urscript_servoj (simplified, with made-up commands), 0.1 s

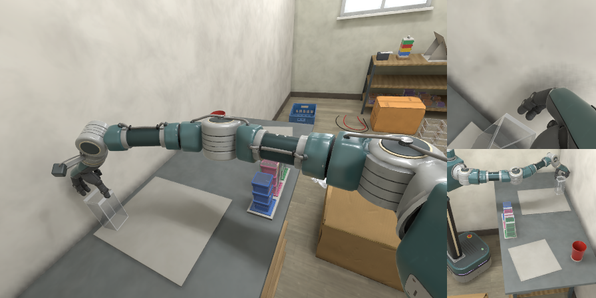R joints 88 41 -75 38 66 -62 23, 752 -445 158, 2 3 -100, 91 -41 0, 75, tips 15 2 125, 24 92 126, 6 92 125, -10 40 66, -21 39 60. Torso joints 607. Base. Camera 339 59 577, -2 -83 -56, -99 11 -13
servoj([1.5360, 0.7235, -1.3070, 0.6667, 1.1572, -1.0757, 0.3986])
rq_move(55)
set_thumb([0.015, 0.002, 0.125])
set_index([0.024, 0.092, 0.126])
set_middle([0.006, 0.092, 0.125])
set_ring([-0.010, 0.040, 0.066])
set_little([-0.021, 0.039, 0.060])
set_torso([0.607])
set_base([0.000, 0.000, 0.0000])

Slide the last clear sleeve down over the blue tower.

servoj([1.5040, 0.7275, -1.3027, 0.6751, 1.1512, -1.0489, 0.4103])
rq_move(54)
set_thumb([0.015, 0.002, 0.124])
set_index([0.024, 0.093, 0.126])
set_ring([-0.010, 0.040, 0.065])
